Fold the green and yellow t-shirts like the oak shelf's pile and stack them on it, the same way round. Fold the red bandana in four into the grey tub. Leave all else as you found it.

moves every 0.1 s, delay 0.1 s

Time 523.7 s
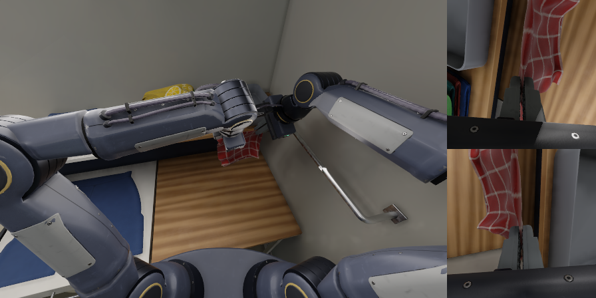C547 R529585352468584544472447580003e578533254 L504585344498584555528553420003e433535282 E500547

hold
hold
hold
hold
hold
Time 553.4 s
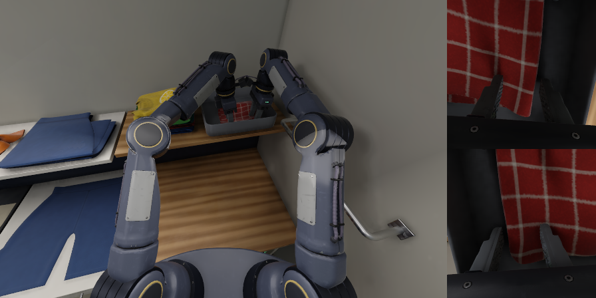C547 R532603392485599500480497598043e554557315 L507602386514599505519503402043e455566322 E500547

R500503499 L499503499
R500502498 L499503498
R499503498 L499503498
R499503498 L500503499
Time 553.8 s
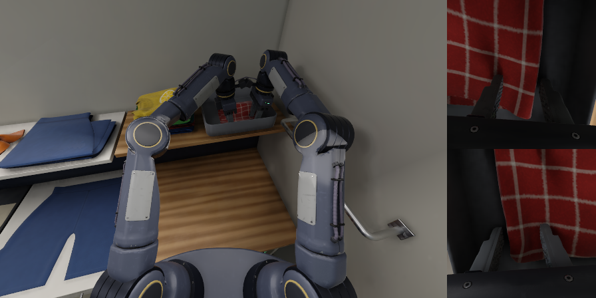C547 R532604392485599500480497598043e554557314 L507604386514599505519503402043e454566322 E500547

L500503499
hold
R500503499 L499503499
hold
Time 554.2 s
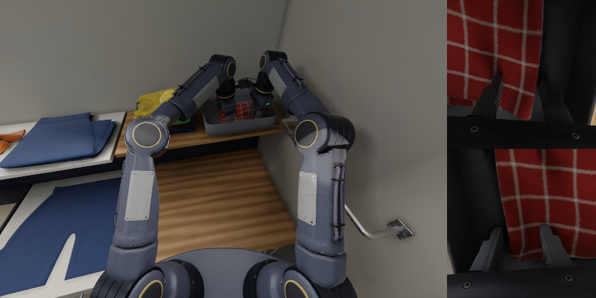C547 R533604392485599501480496598043e554556315 L507604387514599506519503402043e454566323 E500547

hold
R499503499499500500495 L500502499500500500495
hold
L499503499
R500503498
R500503497499500500495 L500502498499500500495
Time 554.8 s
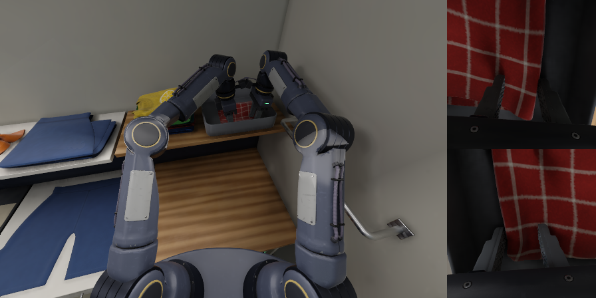C547 R532604392485599501480496598038e554557315 L508604387514599507519504402039e453566323 E500547

hold
R500502498499500500496 L500502498499500500496
R499502499 L499503499
R499503500499500500495 L499503500499500500495
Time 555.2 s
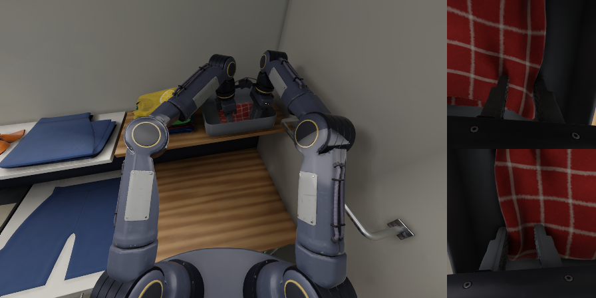C547 R532604392485599501480496598030e554556315 L508604387514599507520504402030e453566322 E500547

R499503500 L499502500
R500503500499500500496 L499502500499500500496
R499503501 L499503501500500500500
R499503501500500500495 L499503501500500500495
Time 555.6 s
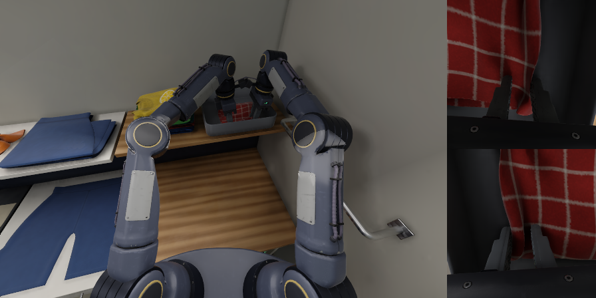C547 R532604393484599501480496598021e554557316 L507604387514599506520503402022e454567323 E500547

L499503501
R499503501500500499495 L499503501500500500495
L499503502
R499503501500500500496 L499503502500499501496
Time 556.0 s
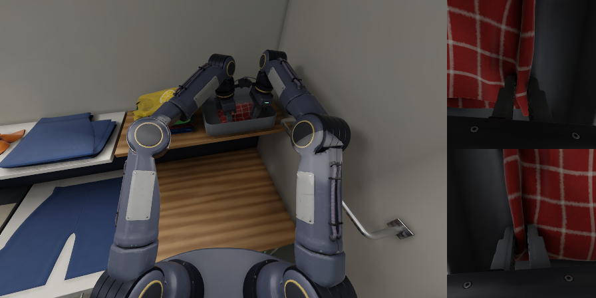C547 R532604394485599501480496598013e553558316 L507604388514599507519504402014e454567323 E500547

R500503501 L499503502
R500503501500500500497 L499502501500500500495
R500502501 L499502502
R499502502 L498503502500500500495
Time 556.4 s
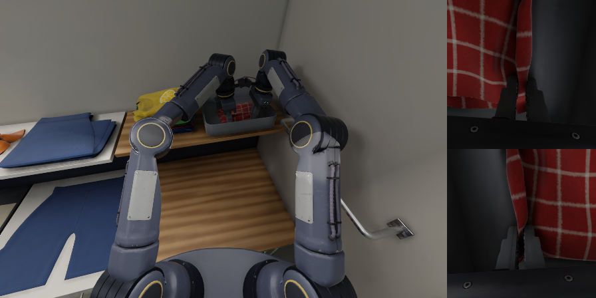C547 R532604394485599502480495598005e553559317 L507604389514599507520504402010e455567323 E500547

R500503502500500500500 L498503502501500501495
R500503501 L498502501
R500503501 L498502501
R500503502 L498502502
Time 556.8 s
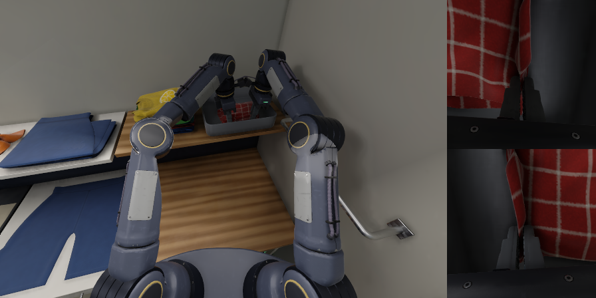C547 R532604395484599502480495598005e552560318 L507604390514599508519505402003e456568323 E500547

R500502502501500500500 L498503502
R500503501 L498503502
hold
R500502500
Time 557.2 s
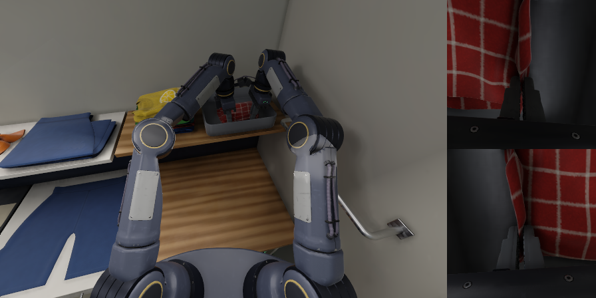C547 R531604396484599503480494598005e552560318 L507604391514599508519505402003e457568324 E500547

hold
hold
hold
R501498500502500500500 L498497500503500501500
R501493500504500501500 L498492500505500501500
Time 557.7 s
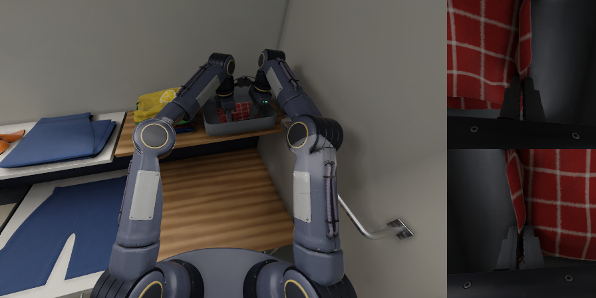C547 R531604396484599503480494598005e552560318 L507604391514599508519505402003e457568324 E500547

R501488499505500501500 L498488499506499501500
R500486498505500501495 L498486498505499502500
R500486498505500501500 L498486499506500502500
R501487499505500501500 L498487500506500501500
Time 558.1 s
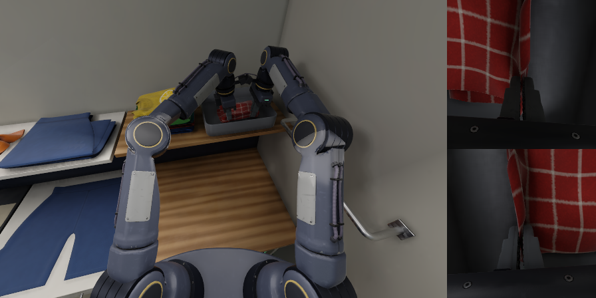C547 R532600396483598509480488597004e554556314 L507600391512598515520512403003e455565321 E500547

R501487499506500501500 L498487499505500501500
R500488499505500501500 L499487499505500501500
R500492498503500500500 L500492499
L499497499
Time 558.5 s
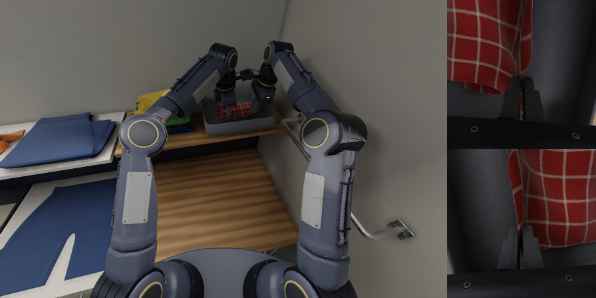C547 R532595396481597516481481596003e555552310 L506595391510597522519520404003e454561319 E500547

hold
hold
hold
hold
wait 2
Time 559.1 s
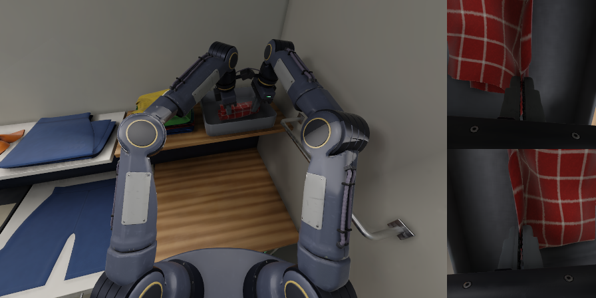C547 R532594396482597517481480596002e556552310 L506594391510597523519521404003e454561318 E500547

L499500498
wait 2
L499499498
hold
R500498498501500500500 L499498498501500500500
R500494497504500501500 L500494497504500501500
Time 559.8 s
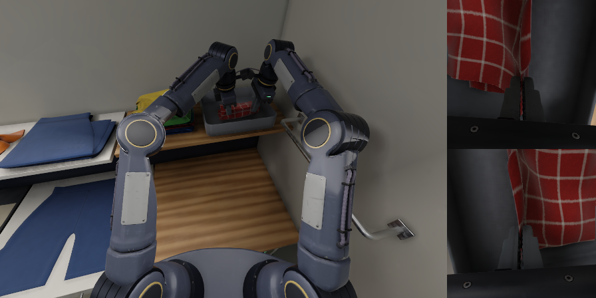C547 R532594396482597517481480596002e556552310 L506594391510597523519521404003e453561318 E500547

R500488495508500502500 L501489495508500502500
R500485493510500502500 L502486493510500502500
R500484493510500502500 L501484494510500502500
R499485495510500502500 L501485496509500502500
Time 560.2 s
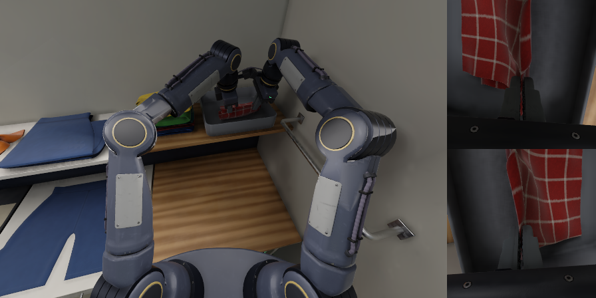C547 R532590395479594527481469593002e559546303 L507590389508594534519532407003e450557315 E500547

R499485496510500502500 L501485496509500502500
R499484496510500502500 L501485496510500502500
R500483497509500502500 L500483496510500502500
R500483497509500502500 L500484497510500502500
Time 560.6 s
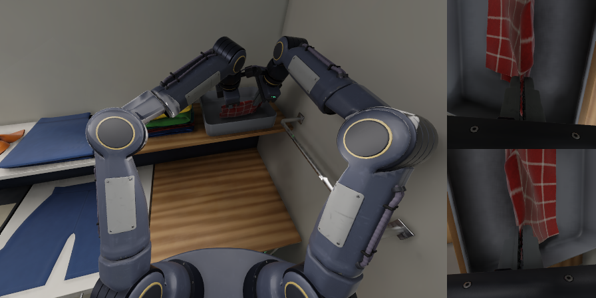C547 R532584393477589540482456588002e562541295 L507584388505589546518545412003e448552310 E500547

R500484498510500502500 L500484498509500502500
R500484498510500502500 L500483498509500502500
R499483498510500502500 L500483498509500502500
R499483498510500502500 L500483498510500502500e496495493
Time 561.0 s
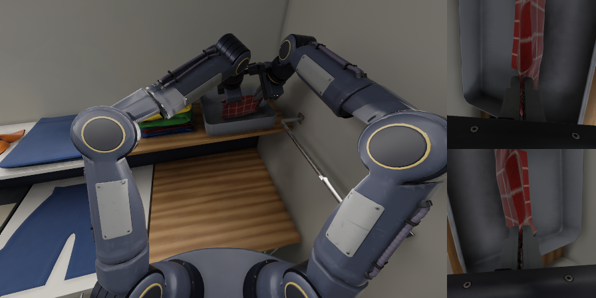C547 R532578393475583550484445582002e566538288 L507578388503583556516555418003e447548306 E500547

R499483498509500502500 L499483498510500502500
R500482498509500502500 L499482498510500502500
R500483498509500502500 L499483499509500501500
R500489498506500501500 L500489499506500501500
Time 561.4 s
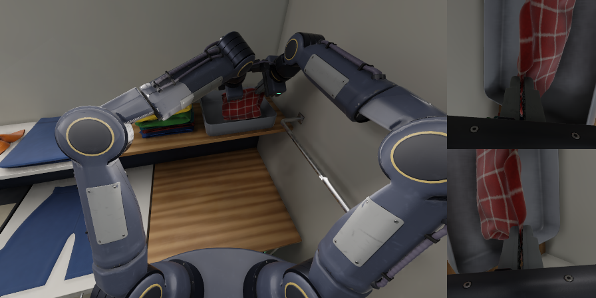C547 R532570393472573562486433573002e568536282 L507570388501573568515567427003e446545302 E500547

hold
hold
L499500499
hold
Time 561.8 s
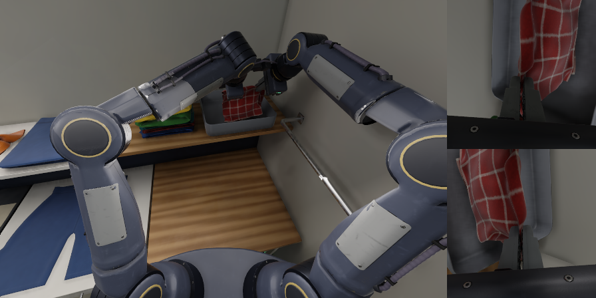C547 R532568393472571565486430570002e569535279 L507568388500571571514570430003e445544301 E500547

R499499498
hold
hold
hold
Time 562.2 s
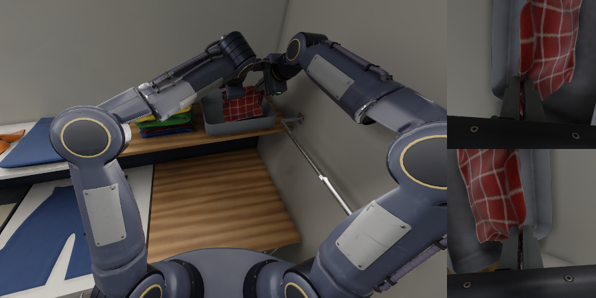C547 R532568393472571565486430570002e569535279 L507568388500571571514570430003e445544301 E500547

hold
hold
hold
hold
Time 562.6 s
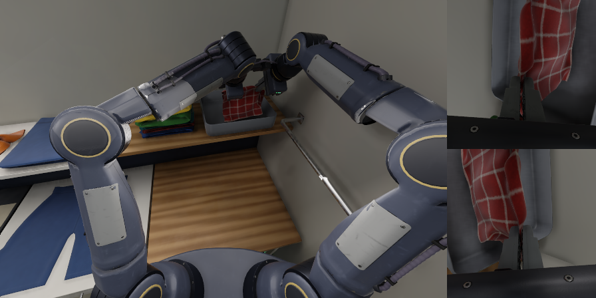C547 R532568393472571565486430570002e569535279 L507568388500571571514570430003e445544301 E500547

hold
hold
hold
hold
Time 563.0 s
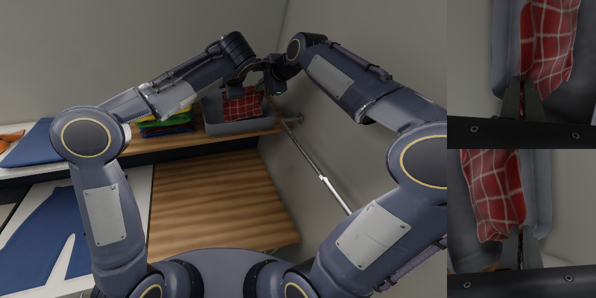C547 R532568393472571565486430570002e569535279 L507568388500571571514570430003e445544301 E500547

hold
hold
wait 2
R500500497496500499500 L500499497495500499500
R500501496492500498500 L500499496491500498500
